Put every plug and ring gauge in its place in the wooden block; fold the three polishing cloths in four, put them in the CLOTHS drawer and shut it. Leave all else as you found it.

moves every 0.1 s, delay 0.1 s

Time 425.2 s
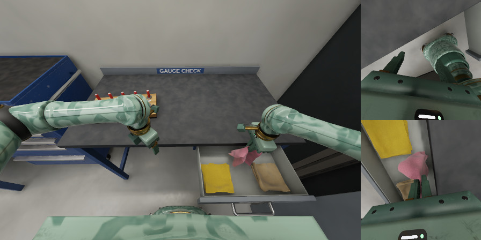C552 R578628306500600500500500600006e630563257 L468616304500600500576500435080e397560291 E500552

hold
R500502507
R500505512
R499511505
R499515493501501500500
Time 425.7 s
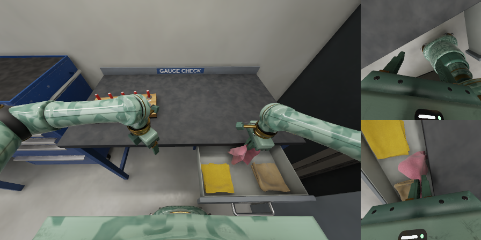C552 R577631308500600499500501600006e628565259 L468616304500600500576500435080e397560290 E500552

R500511484
R501506478
R500504475
R500504474499499500500
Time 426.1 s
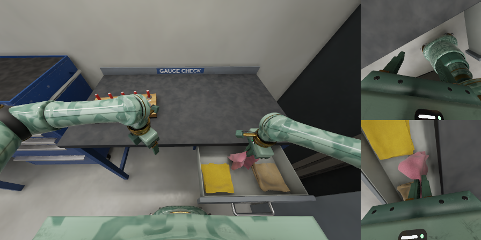C552 R578635301500600501501499600006e630565255 L468616304500600500576500435080e397560291 E500552

R500505474498500501500
R500506475497500501500
R500508477497500500500
R500511478496500500500
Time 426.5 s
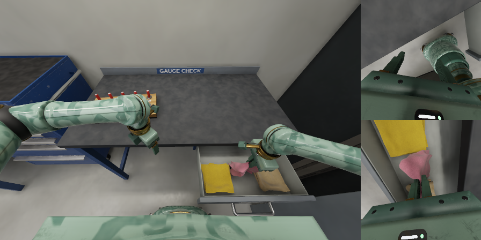C552 R577638289500600497501503600006e632563249 L468616304500600500576500435080e397560291 E500552

R500514480496500500500
R500516482497500500500
R500518484497500500500
R500520485497500500500
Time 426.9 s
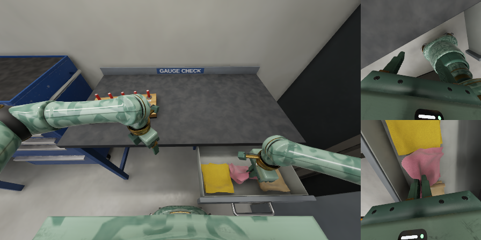C552 R577644282500600492501508600006e633564247 L468616304500600500576500435080e397560291 E500552

R499521487498500500500
R500521489498500500500
R500521490498500500500
R500521491498500500500
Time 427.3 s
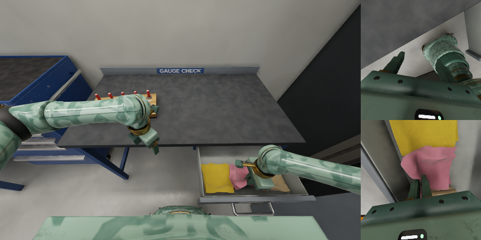C552 R577654276500599488501512599006e631568246 L468616304500600500576500435080e397560291 E500552

R499517494498500500500
R499512496
R500506498
hold
